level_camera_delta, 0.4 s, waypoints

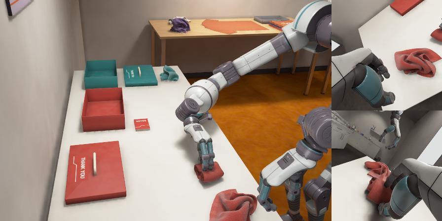R 170 754 970, 11 87 -49, 17 -50 -85, 47, tips 22 27 153, 30 93 154, 6 96 154. L 338 623 652, 25 97 5, 95 -25 18, 41, tips 22 -27 153, 29 -89 155, 6 -89 154. Base. Camera 789, 1 47 88, 100 -2 0

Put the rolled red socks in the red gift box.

R500504497503500501478t500513498i500488498m500491499 L500500500500501500501t500500500i500500500m500499500 B500500500
